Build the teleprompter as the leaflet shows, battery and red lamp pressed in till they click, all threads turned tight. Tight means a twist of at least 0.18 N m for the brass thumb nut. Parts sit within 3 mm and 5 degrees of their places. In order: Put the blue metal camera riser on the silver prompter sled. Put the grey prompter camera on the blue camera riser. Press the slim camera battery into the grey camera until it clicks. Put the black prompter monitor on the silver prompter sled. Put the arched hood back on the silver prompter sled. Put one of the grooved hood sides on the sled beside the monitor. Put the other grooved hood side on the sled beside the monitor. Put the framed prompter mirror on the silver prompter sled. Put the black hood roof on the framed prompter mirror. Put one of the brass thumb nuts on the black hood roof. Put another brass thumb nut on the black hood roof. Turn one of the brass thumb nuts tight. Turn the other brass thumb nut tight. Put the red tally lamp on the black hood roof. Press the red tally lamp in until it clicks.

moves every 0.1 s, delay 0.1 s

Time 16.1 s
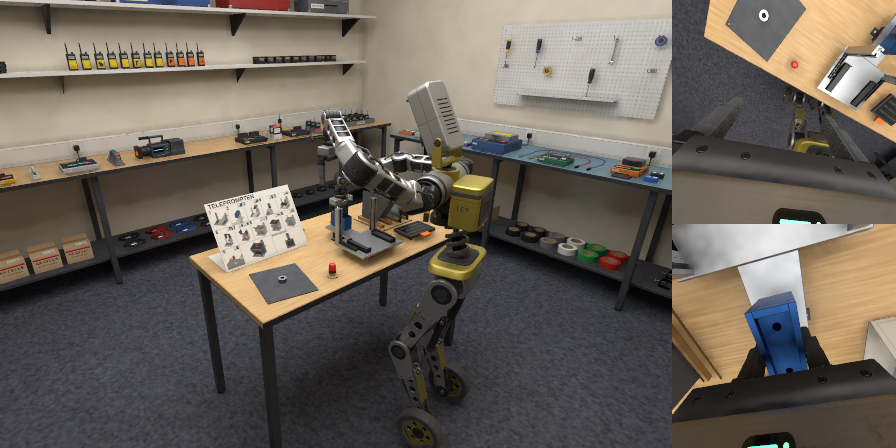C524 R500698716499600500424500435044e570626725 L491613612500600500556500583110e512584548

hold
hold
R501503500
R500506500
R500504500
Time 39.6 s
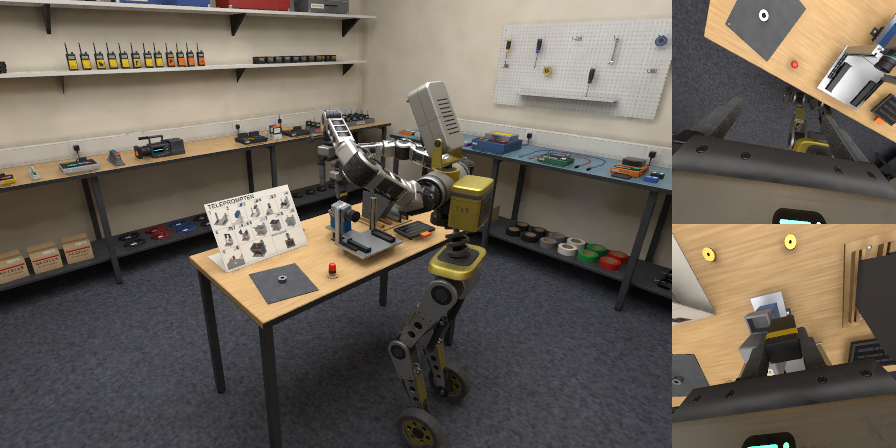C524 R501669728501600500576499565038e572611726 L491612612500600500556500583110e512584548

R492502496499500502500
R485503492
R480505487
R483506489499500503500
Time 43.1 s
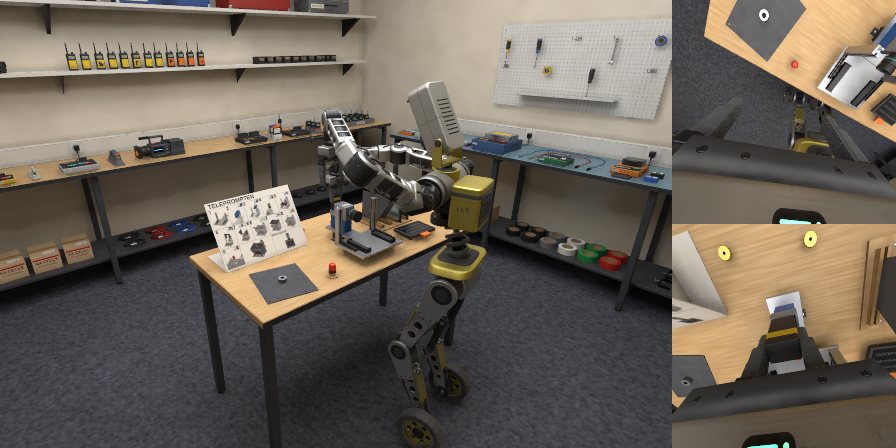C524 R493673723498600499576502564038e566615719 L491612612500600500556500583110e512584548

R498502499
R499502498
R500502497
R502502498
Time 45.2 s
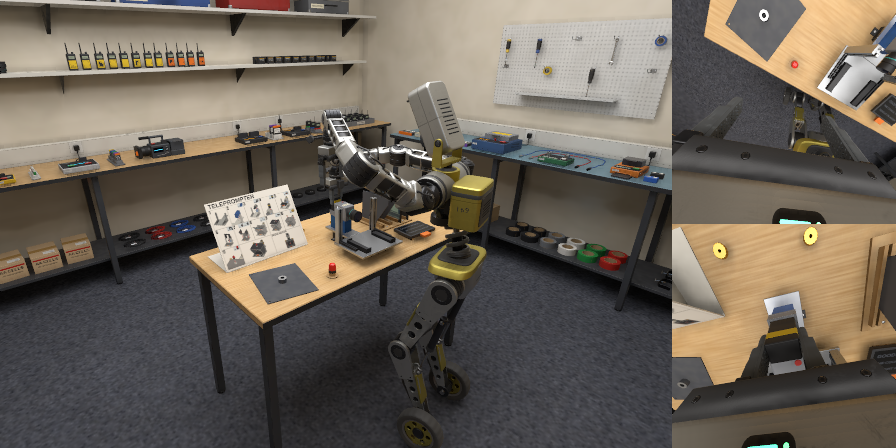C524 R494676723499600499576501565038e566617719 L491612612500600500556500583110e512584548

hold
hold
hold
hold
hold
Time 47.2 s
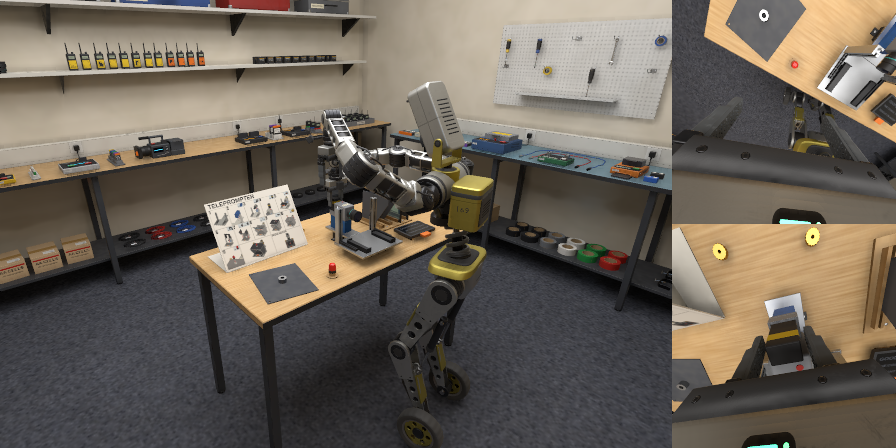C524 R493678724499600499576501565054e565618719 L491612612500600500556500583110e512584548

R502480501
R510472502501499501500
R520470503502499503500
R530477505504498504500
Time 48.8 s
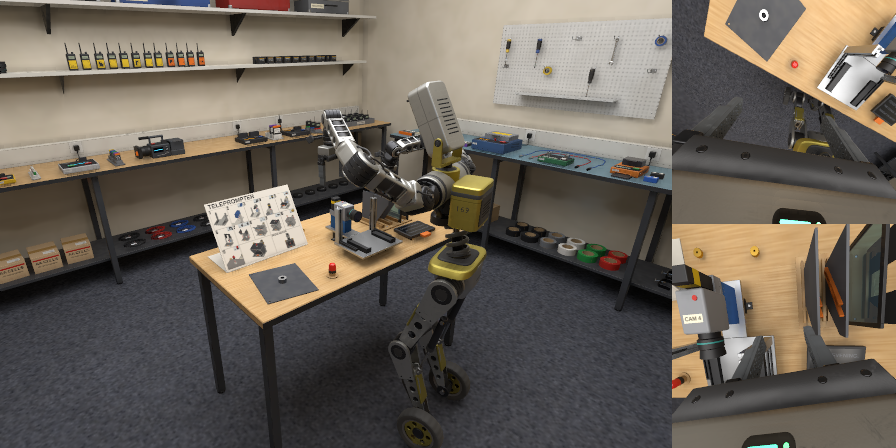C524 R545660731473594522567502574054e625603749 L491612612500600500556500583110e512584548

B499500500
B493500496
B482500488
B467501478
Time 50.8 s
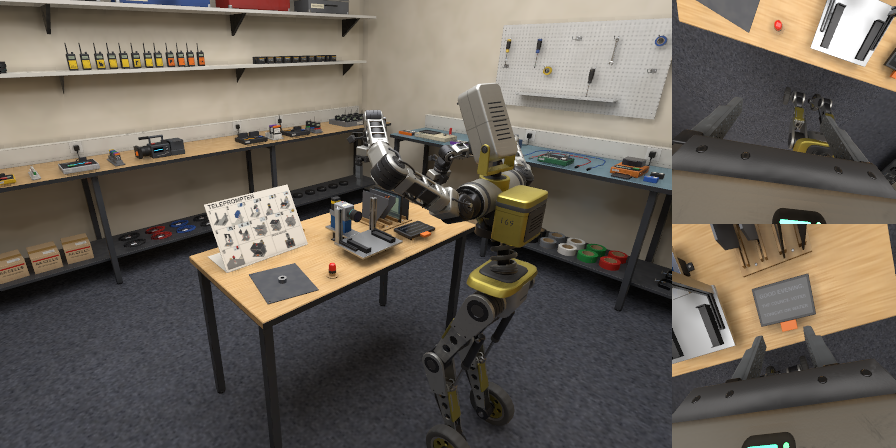C524 R604660712479594528581501558056e686603713 L526612607500600500573500569110e533584540

R500529500
R499547500
R499561499500499499500e487521506
R499567499e485524506
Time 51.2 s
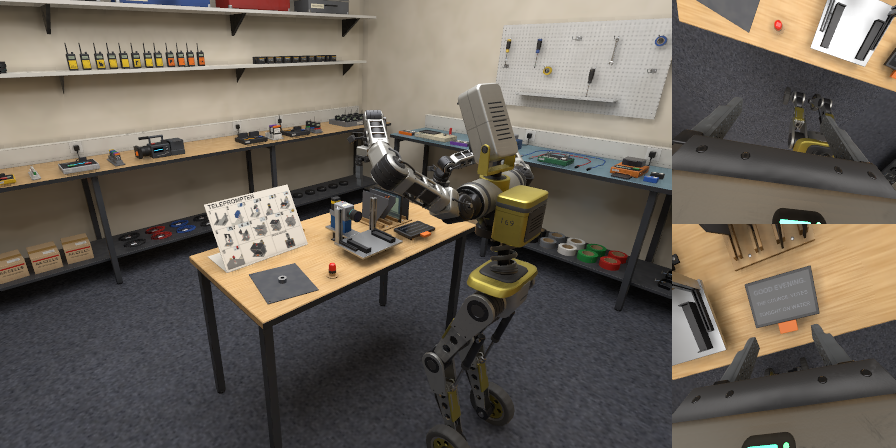C524 R604676712479594527581501558074e684608714 L526612607500600500573500569110e533584540

R499566499501499500500e484526505
R500554499e486524503
R499537499e490516502
R499519499e495508501
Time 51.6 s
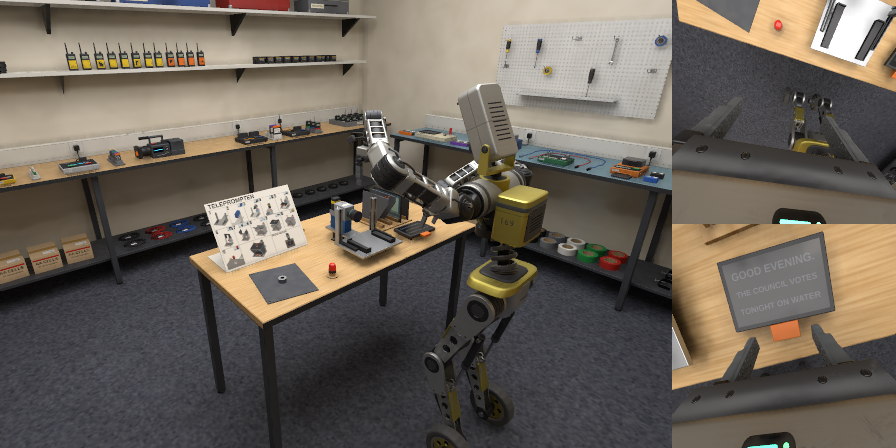C524 R603702711480594528581500559074e677618716 L526612607500600500573500569110e533584540

R500506500e498503500
Re501501500
hold
hold
hold
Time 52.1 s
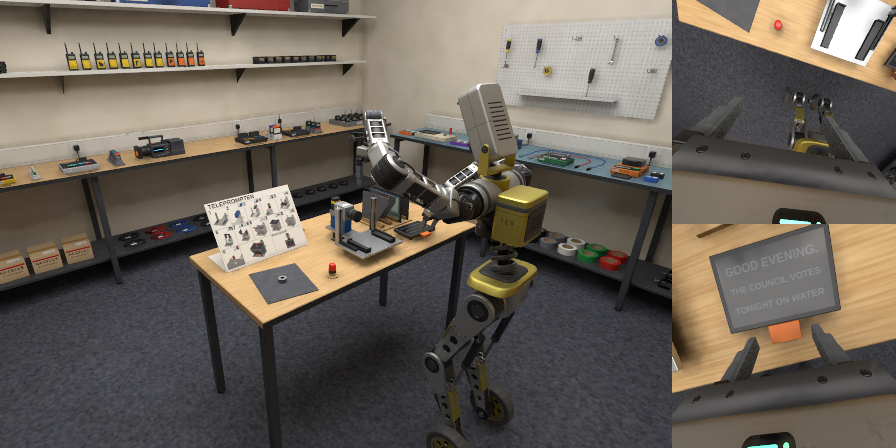C524 R603705711479594528581500559074e676621716 L526612607500600500573500569110e533584540

hold
hold
R499499501
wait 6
R499510501500499499500
R499519502
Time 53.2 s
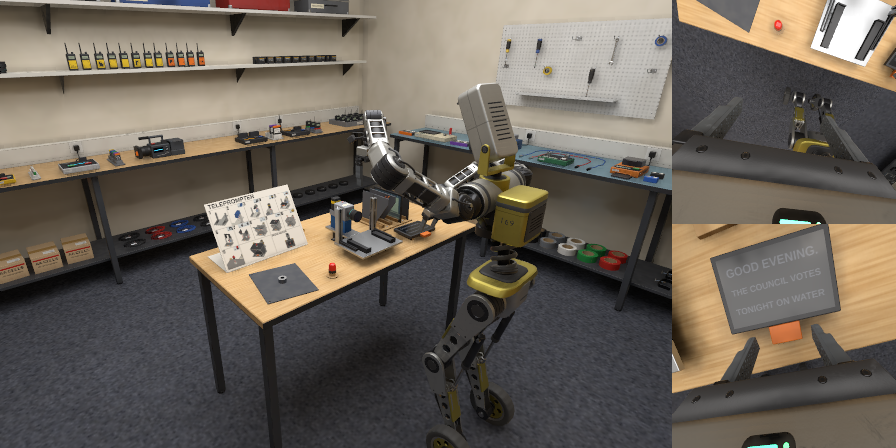C524 R603704711479594528581500559074e676620716 L526612607500600500573500568110e533584540

R499525503
R499524503
R499517502
R499509501
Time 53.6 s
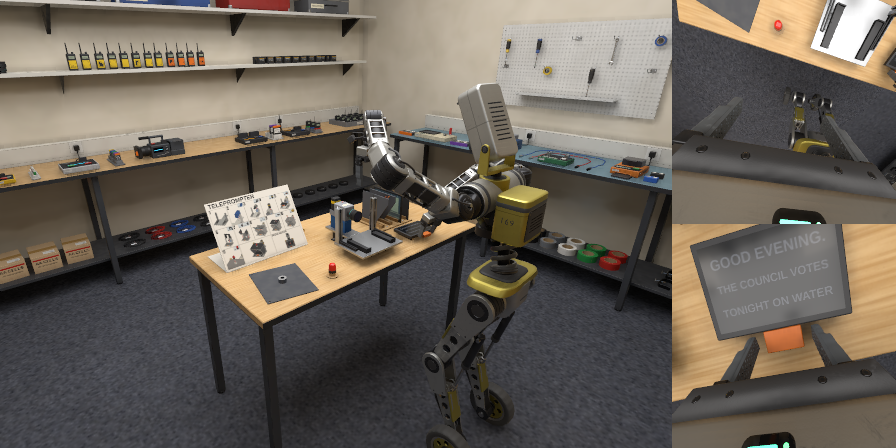C524 R603714713480594528580499560074e673626716 L526612607500600500573500568110e533584540

R499504502
R498501502
R498500501499500500500
hold
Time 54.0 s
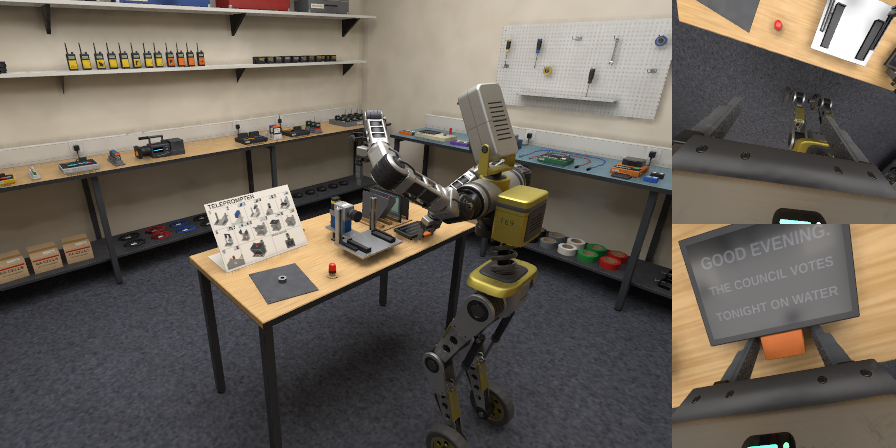C524 R602717713480594528580500560074e672627716 L526612607500600500573500568110e533584540

hold
R500500501500500500460
R500500501500500500460
R501500500500500500460
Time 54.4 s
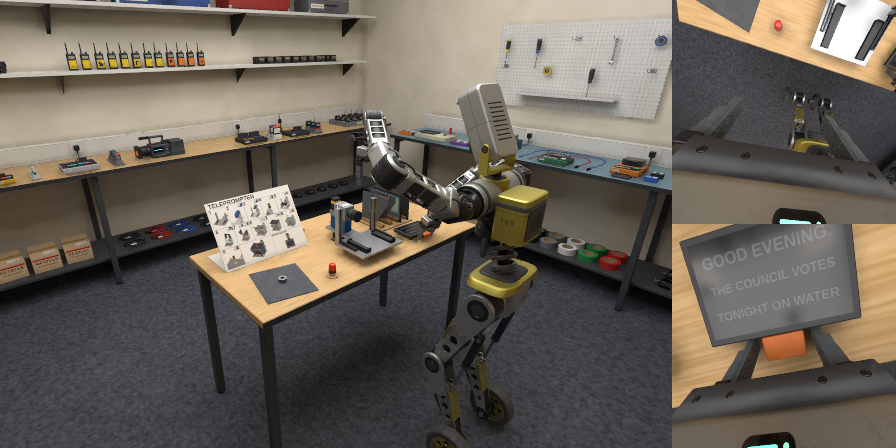C524 R602717714480594527580500560056e672627716 L526612607500600500573500569110e533584540

R500500500500500500490
R500500500500500500490
R500500500500500500490
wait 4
R500497500
R500494500
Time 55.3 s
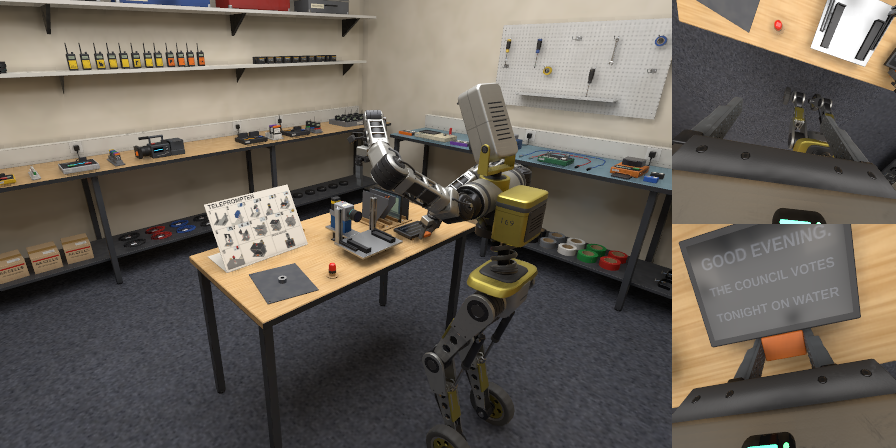C524 R602717714480594527580500560050e672627716 L526612607500600500573500569110e533584540

R499489500e499493500
R499483499e500490500
R497477495501502501500e500488501
R496471490501504501500
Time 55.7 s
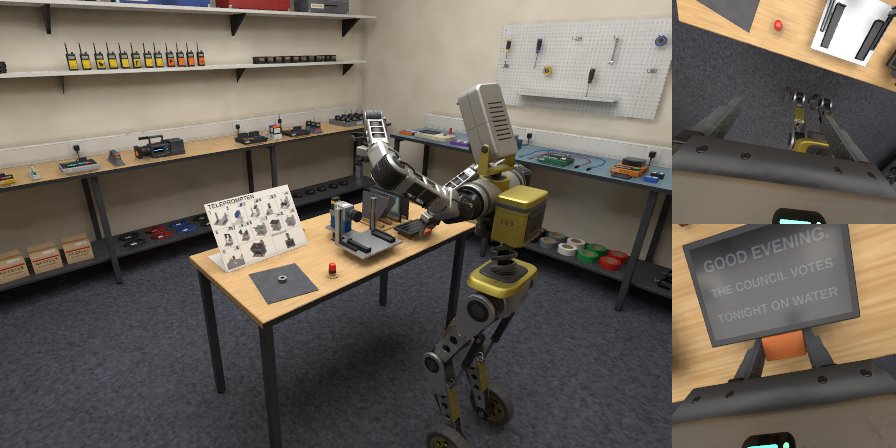C524 R602711713481595526580500559050e672624716 L526612607500600500573500569110e533584540

R493465484501505500500
R492462480501505500500
R491461478501506500500
R491461478501506501500e486481497
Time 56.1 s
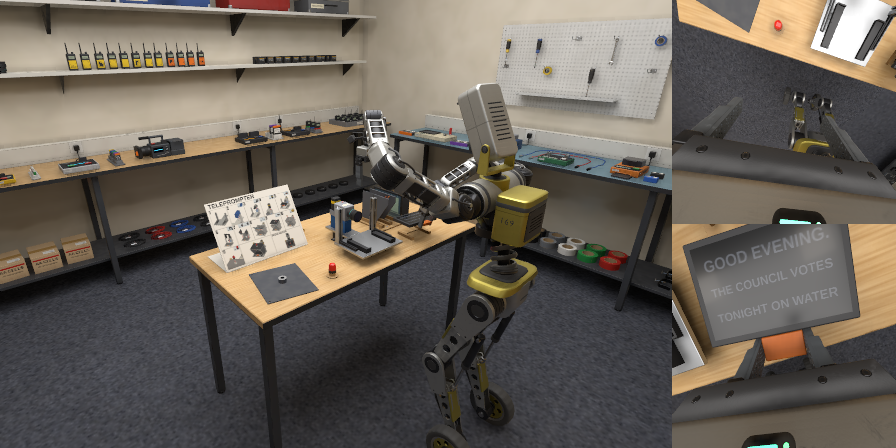C524 R599697706483595528585499553050e670618716 L526612607500600500573500569110e533584540

R491461478500506501500e485479496
R492462478500506500500e484480495
R491462478501506500500e482480494
R491461478501506500500e483478493
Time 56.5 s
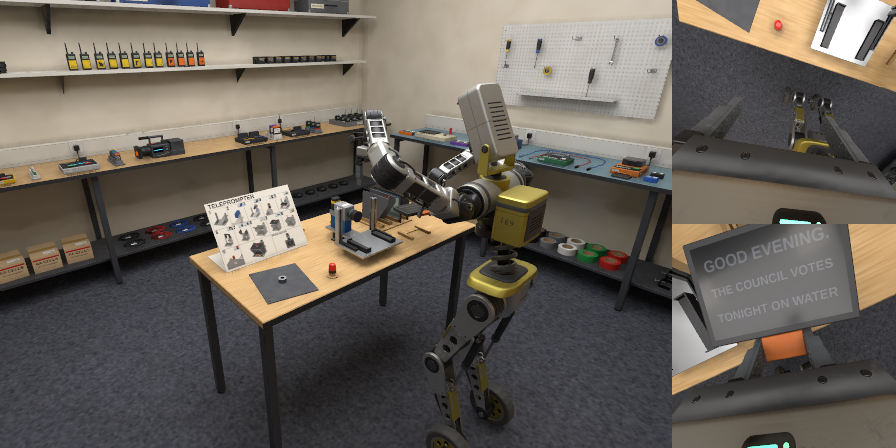C524 R595680696486595529590499544050e664610715 L526612607500600500573500569110e533584540

R491461479501506501500
R492462479501506501500
R492465480501506500500
R493469483501505500500
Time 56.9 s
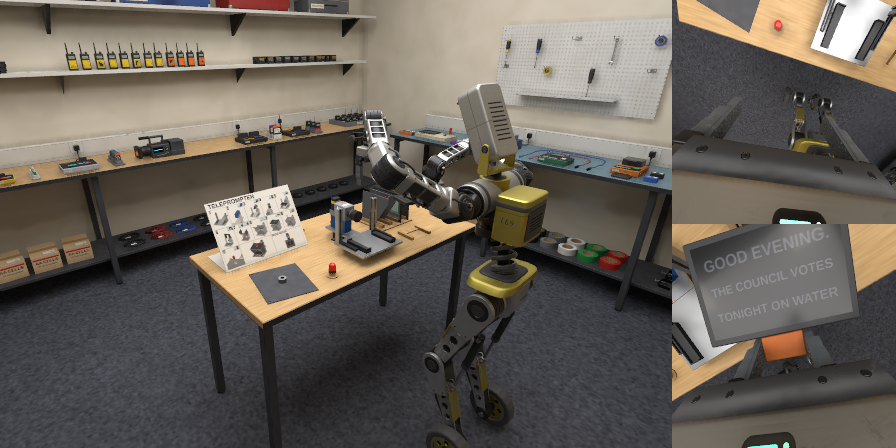C524 R592664687489594531594500535050e657601711 L526612607500600500573500569110e533584540

R494475486501504501500
R496480490501503501500
R497486493501502500500
R498491496
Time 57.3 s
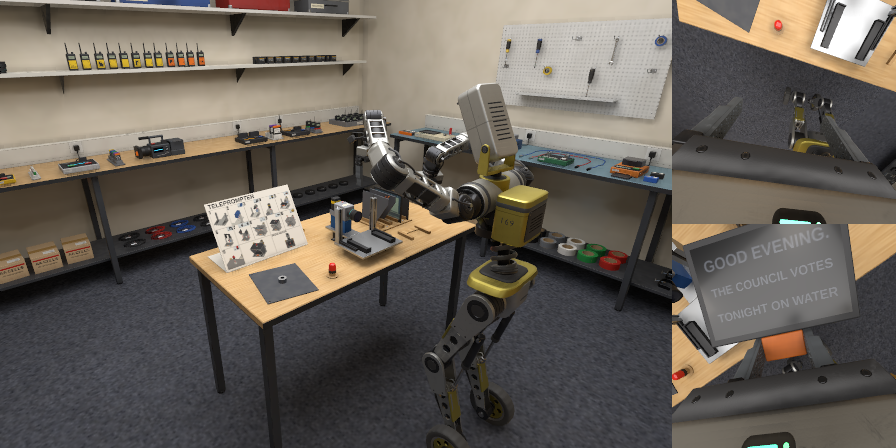C524 R589654681491594532595499530050e651595708 L526612607500600500573500568110e533584540

hold
R500498500501500501500
R500499500
hold
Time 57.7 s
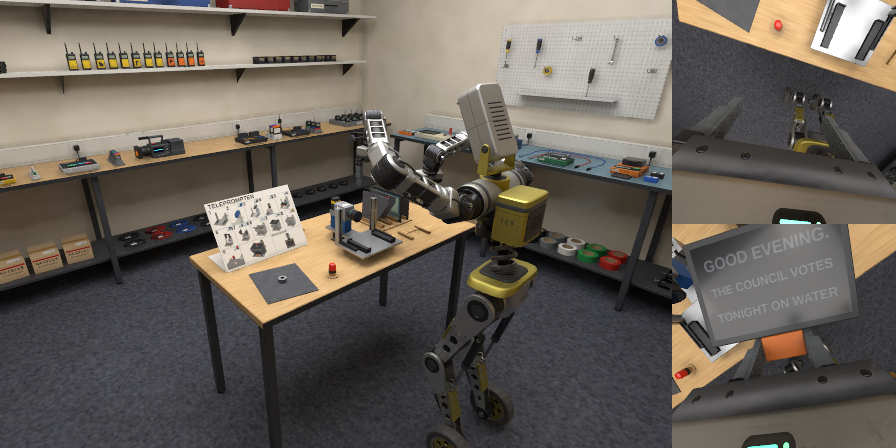C524 R589652680491594532596500529050e651594707 L526612607500600500573500568110e533584540

B501500501
R500499500502500500500 B501500510
B500500523
R499498499 B499500530
L500500498 B500500524
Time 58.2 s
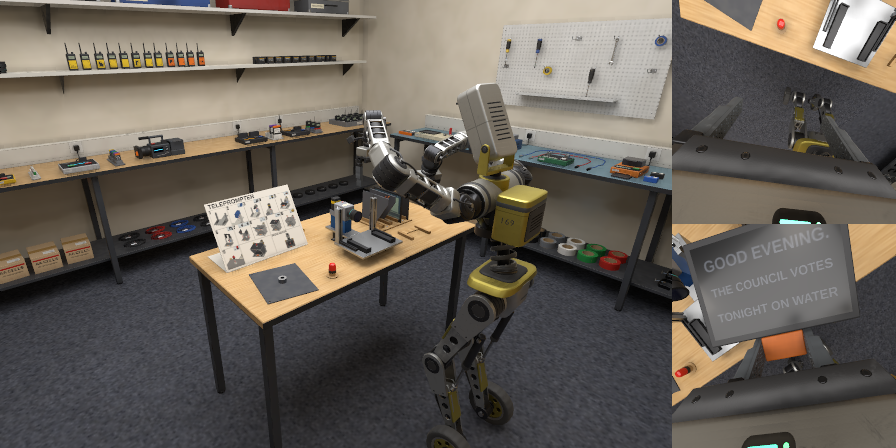C524 R586653679490594532595499532050e646594707 L525612604500600500571500571110e534584537

B501500513
B504500514
B509500528
B515501546
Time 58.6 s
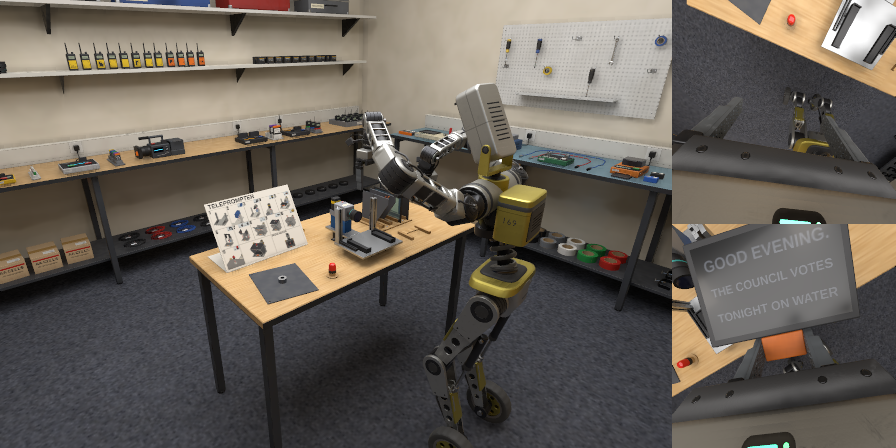C524 R581652676488594532593499538050e639593708 L525612597500600500566500575110e538584531

B518501558
L499500499 B520501565
R500499499 B520501566
B519501561
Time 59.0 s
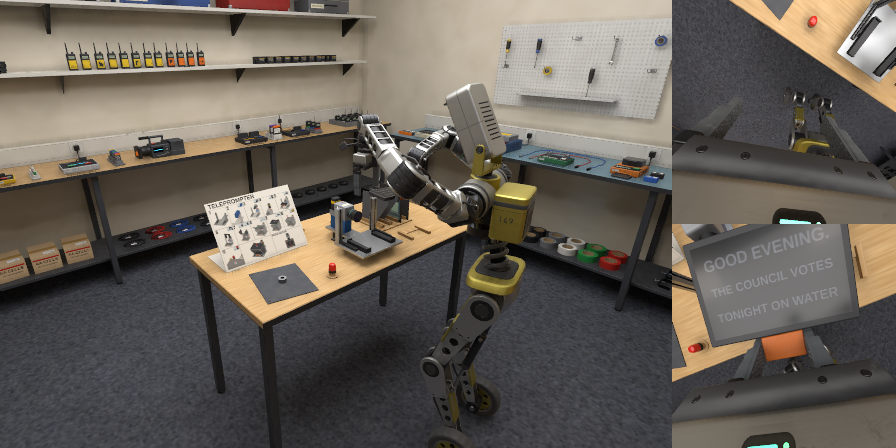C524 R562653669483594529585499552050e615593711 L520612582500600500553500585110e544584520

B516501551
B511501537
R501498501 B506500520
R502498501 L501500501
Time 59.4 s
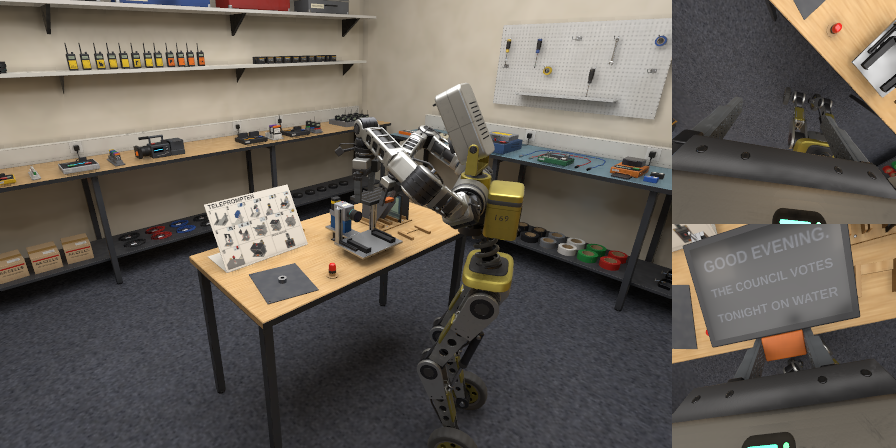C524 R545653660479594526576499565050e591593709 L518612568500600500539500592110e551584509

hold
hold
hold
hold
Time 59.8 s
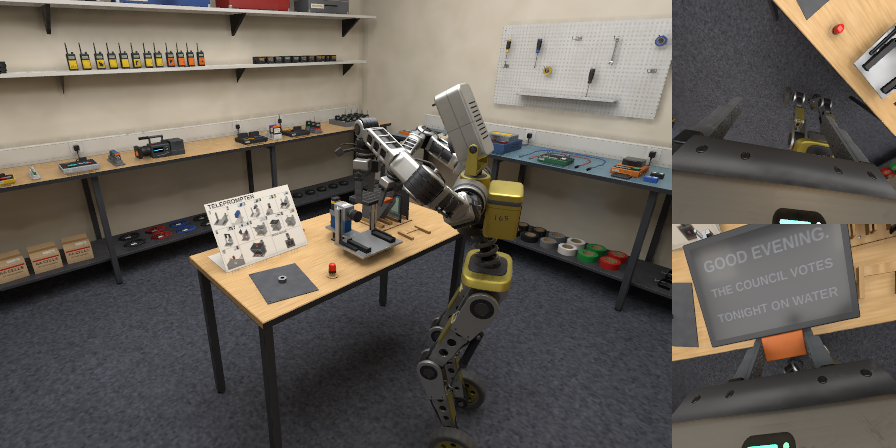C524 R545653660478594526575499566050e590594709 L518612567500600500538500592110e552584509

hold
R500502500
R500505500
R501511500
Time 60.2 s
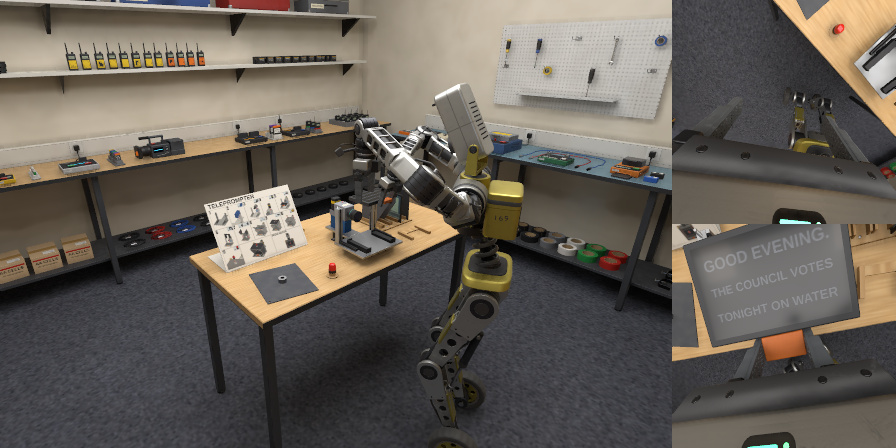C524 R545653660478594526575499566050e590594709 L518612567500600500538500592110e552584509

R501517501
R500525502501500501500
R500531502
R501537502501501501500
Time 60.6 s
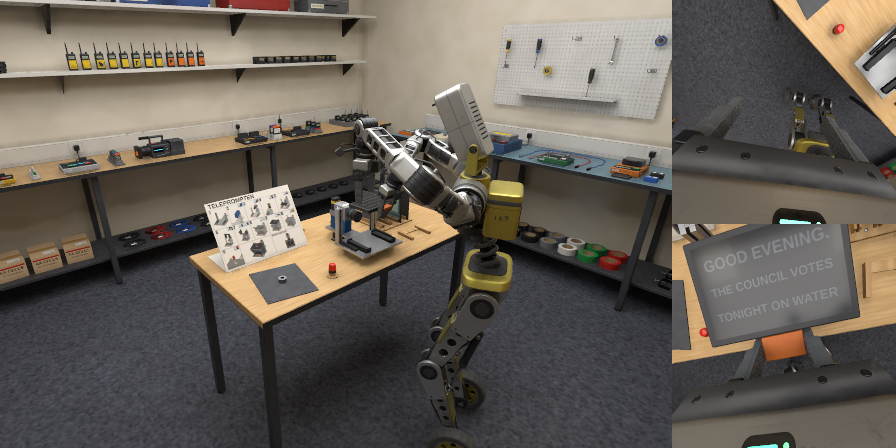C524 R545663660478594526575499566050e588598710 L518612567500600500538500592110e552584509

R501540502
R501542502501500502500
R500542502e492521498
R501542502e492521497
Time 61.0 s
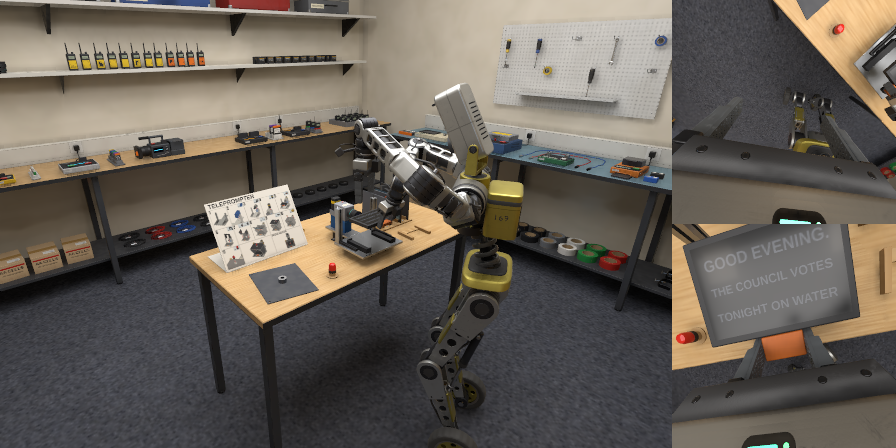C524 R545681661477594527576500565050e585607710 L518612567500600500538500592110e552584509

R501540502501501501500e492521496
R501529501
R500516501
R500505501
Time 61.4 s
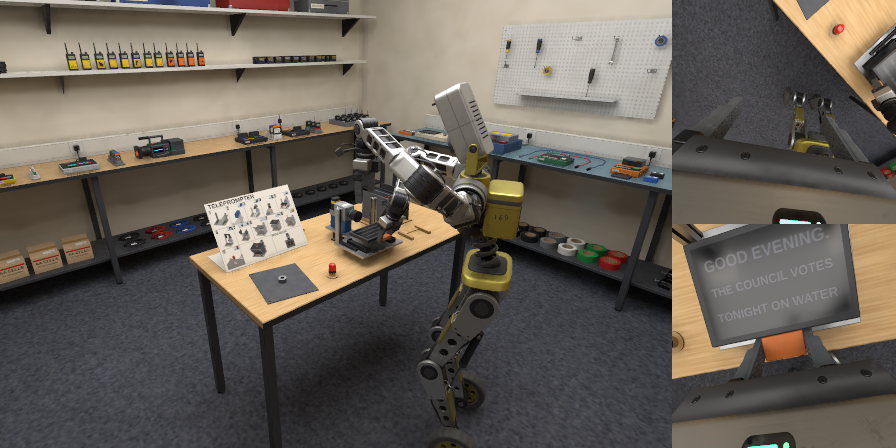C524 R545697662477594527576500565050e582616709 L518612567500600500538500592110e552584509

R500500500501500501500
hold
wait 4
R501499500
hold
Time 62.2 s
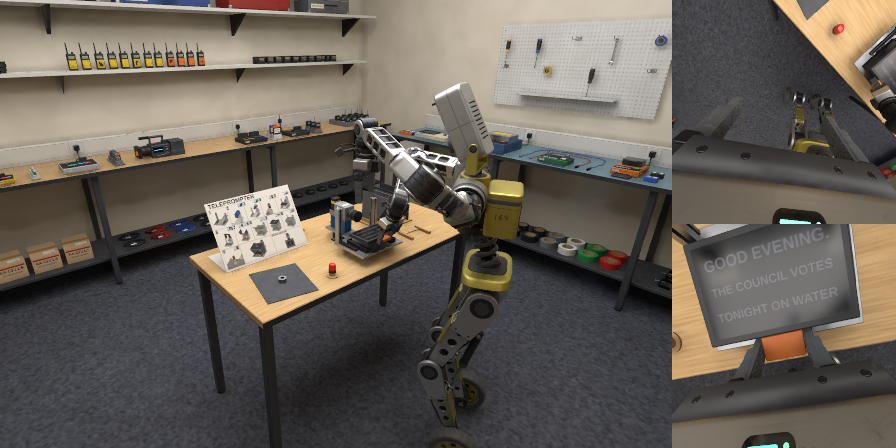C524 R546698662477593527576500565050e582617709 L518612567500600500538500592110e552584509

hold
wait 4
R497503502501500501500
R495508503502500502500
R497510502
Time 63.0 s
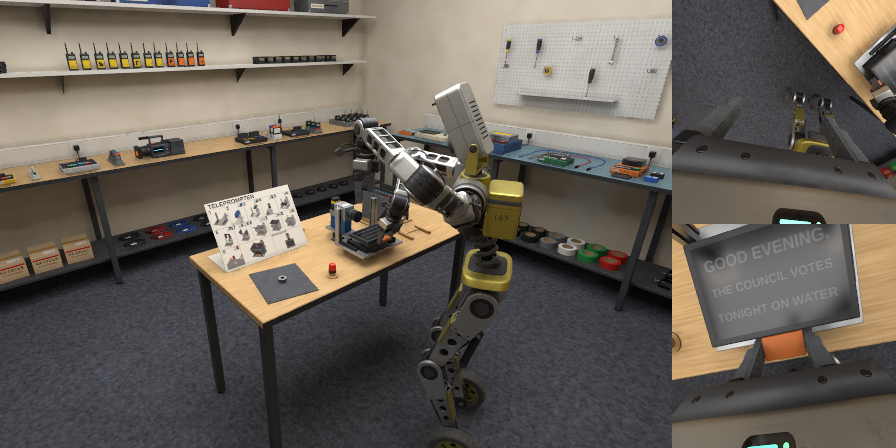C524 R545698662477593527576500565050e582618709 L518612567500600500538500592110e552584509

R499509501
R500509500
R500508500
R500504500
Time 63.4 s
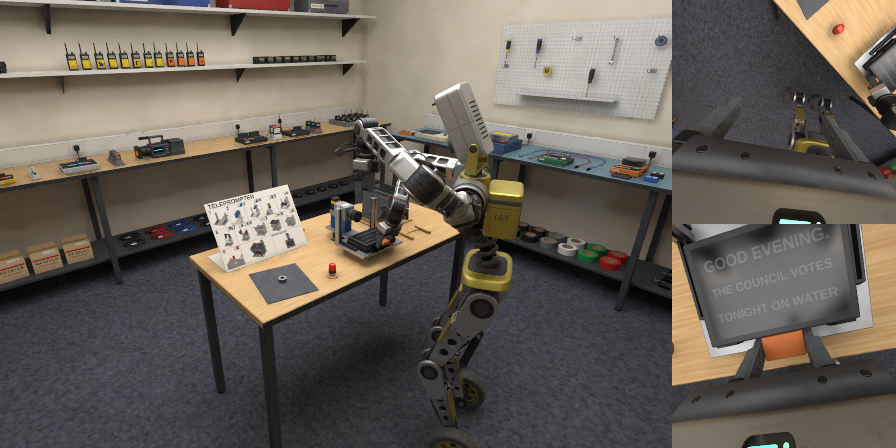C524 R544703663476593528576500565050e581621708 L518612567500600500538500592110e552584509

R500500500
hold
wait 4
R500500500500500499516
hold
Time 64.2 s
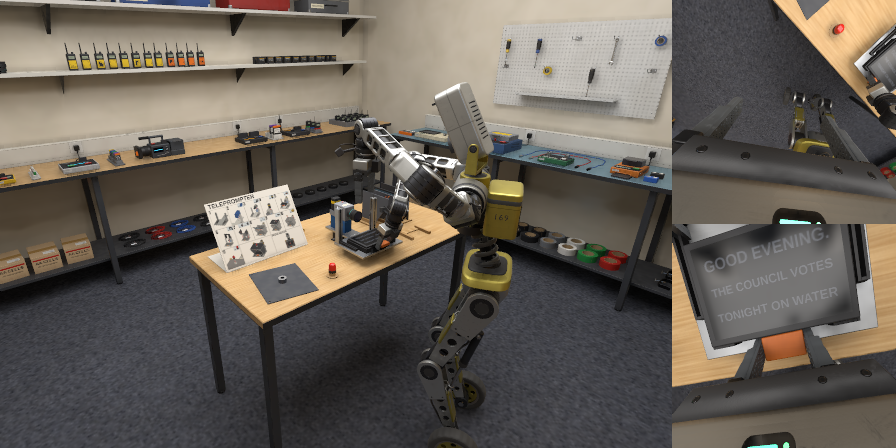C524 R544704663476593528576500565050e581622708 L518612567500600500538500592110e552584509

hold
hold
hold
hold
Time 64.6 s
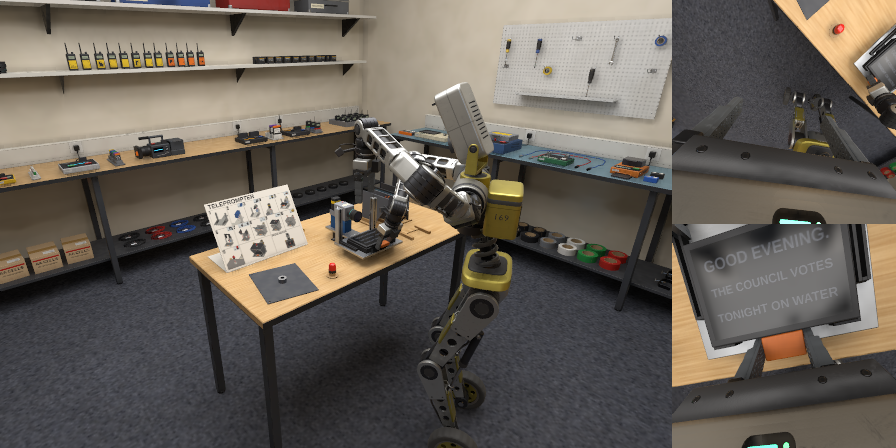C524 R544704663476593528576500565061e581622708 L518612567500600500538500592110e552584509

hold
hold
R504492495
R509484492
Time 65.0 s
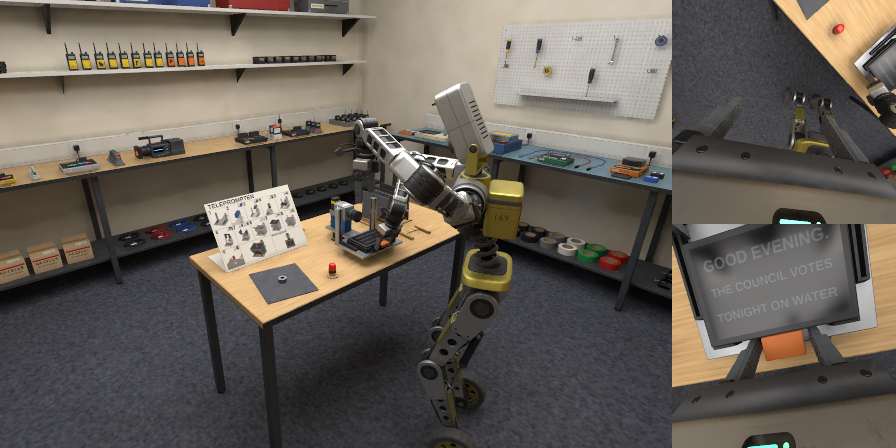C524 R545704663477593528576500565066e581622708 L518612567500600500538500592110e552584509

R512477497e504483504
R514472509
R512472531
R509475551
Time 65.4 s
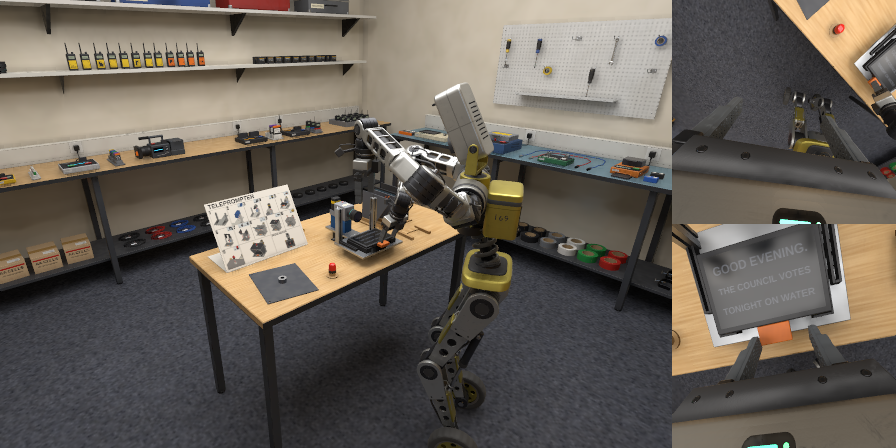C524 R550693664476593528576500565066e583615710 L518613567500600500538500592110e552584509

R508476560500500499500
R507476560500500499470e559486532
R507476560e559491525
R507476560e559497520
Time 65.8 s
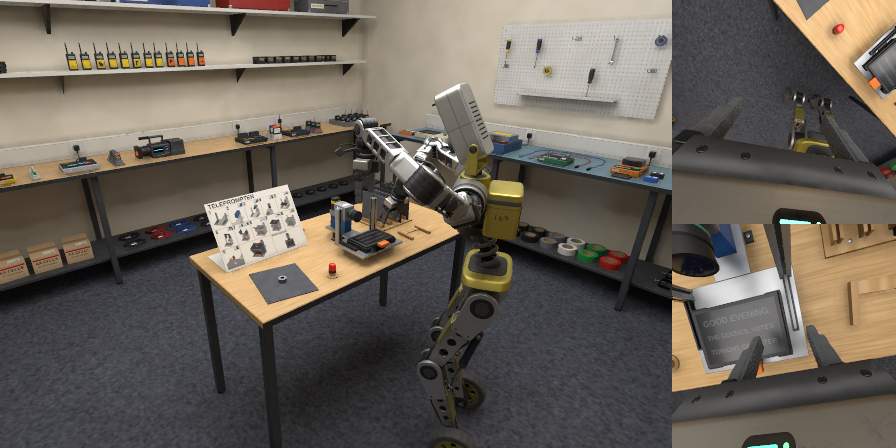C524 R554683690477593528576500565045e607609726 L518613567500600500538500592110e552584509

R507477561e555501514
R507478561501500499500
R507481561
R507484562500500499500
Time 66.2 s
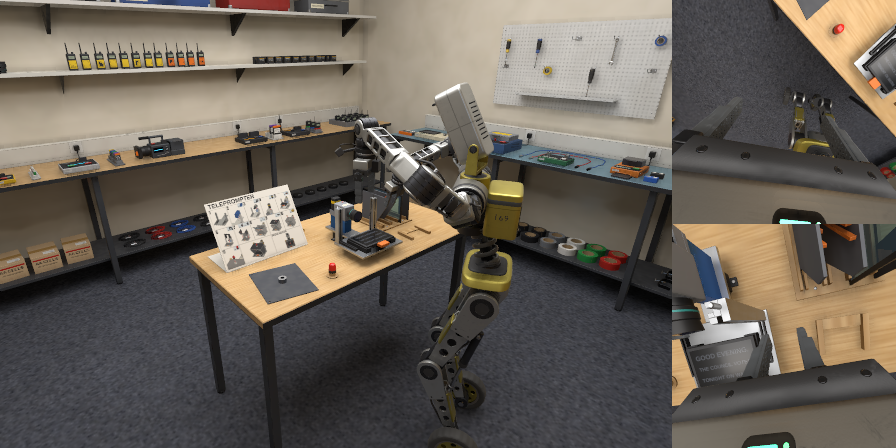C524 R557673716477593528576499565036e631609732 L518612567500600500538500592110e552584509

R508489563
R508494563501500499500
R507498564
R507500565e506500499
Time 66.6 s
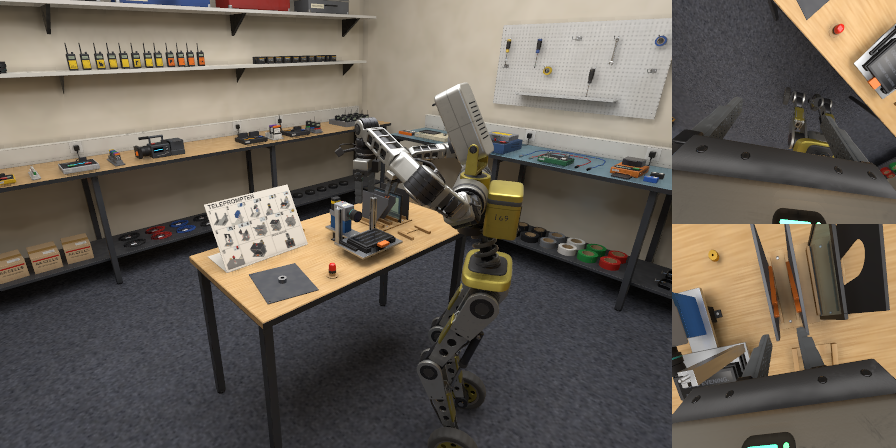C524 R561668744478594528576499565036e644614733 L518612567500600500538500592110e552584509

R508500565501500499500e500499500
R507499565e493500501
R508501565e487497501
R507500563
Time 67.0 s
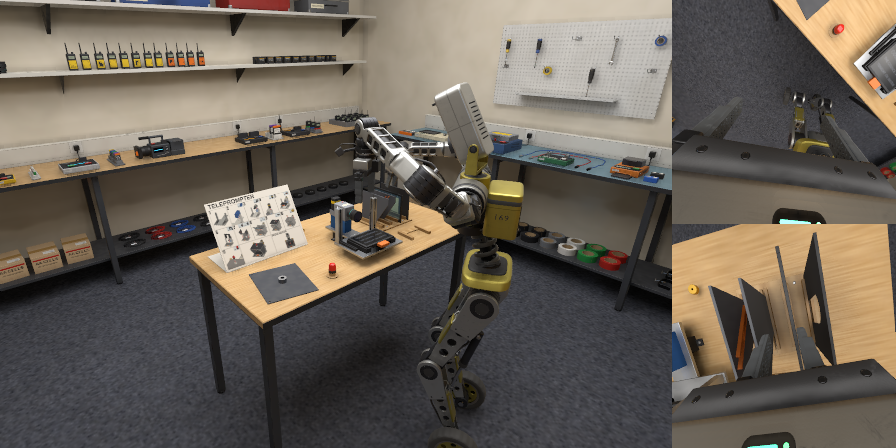C524 R565669773479594527576498565036e645614733 L518612567500600500538500592110e552584509

R505498551501500500500
R503499535
R500500517
R499500505
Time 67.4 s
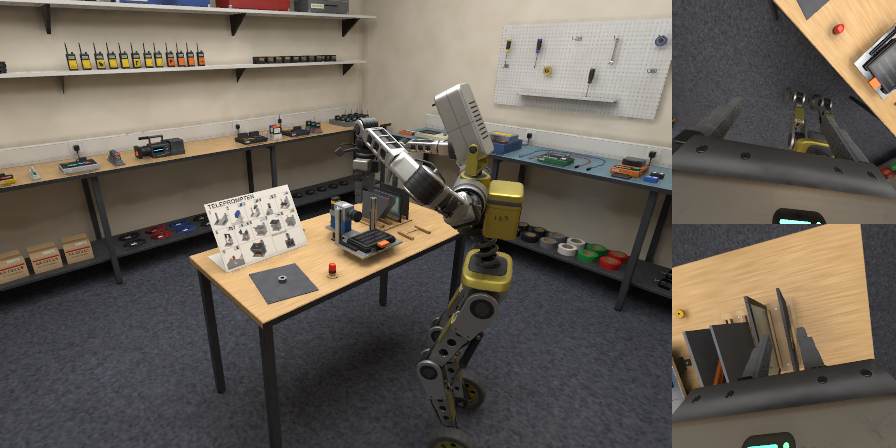C524 R568668792480594528576498565036e637613733 L518612567500600500538500592110e552584509

hold
hold
hold
hold
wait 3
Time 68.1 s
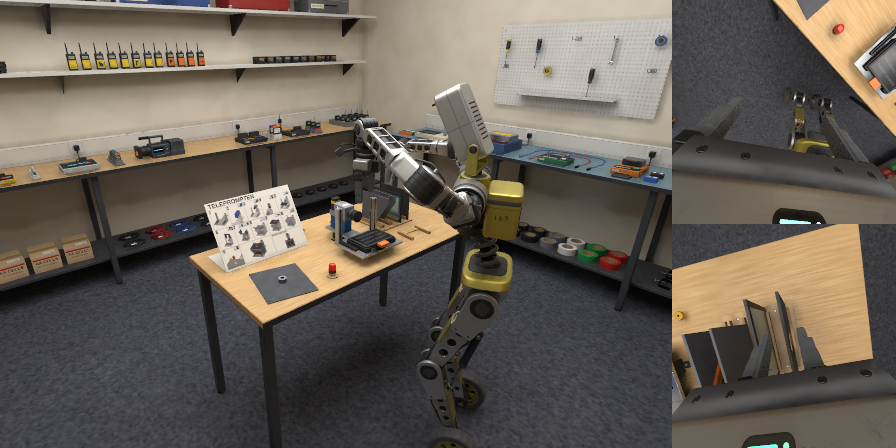C524 R567668792480594528576497565036e636613733 L518612567500600500538500592110e552584509

hold
R500509501
R499519502
R499528502500501499500
R499531502
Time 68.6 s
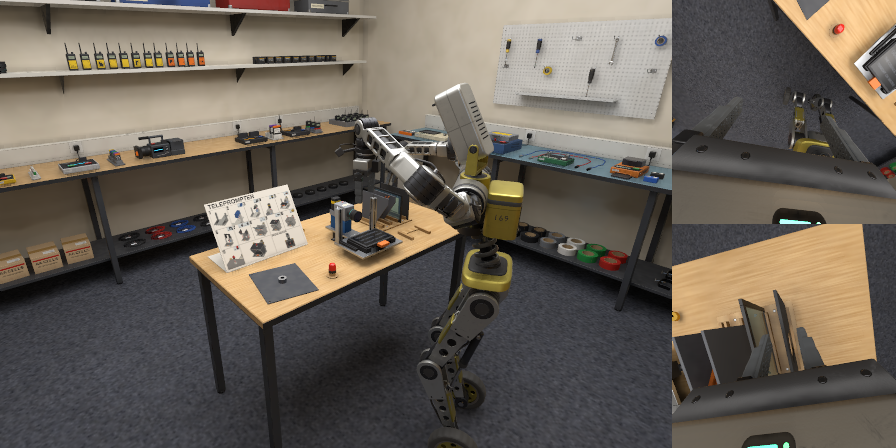C524 R567674793480594528576497564036e635614733 L518612567500600500538500592110e552584509

R499523502
R499512502
R499505501
hold
